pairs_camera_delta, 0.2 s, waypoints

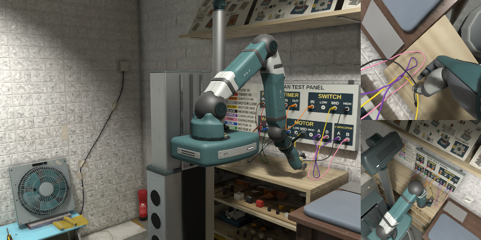R 560 185 1464, 70 11 71, 2 98 -17, 9, tips 15 30 124, 15 64 126, 6 44 75. Base. Camera 457, -1 -99 -14

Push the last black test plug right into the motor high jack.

position x=+9 y=+1 z=+10 rotation rx=+0.1 ry=-0.1 rz=+0.0 grip=+1 thumb thumb_x=+1 thumb_y=+0 thumb_z=+0 index index_x=+0 index_y=+0 index_z=+0 middle middle_x=+0 middle_y=+0 middle_z=+0 | base forward=+0 left=+0 turn_left=+0.0
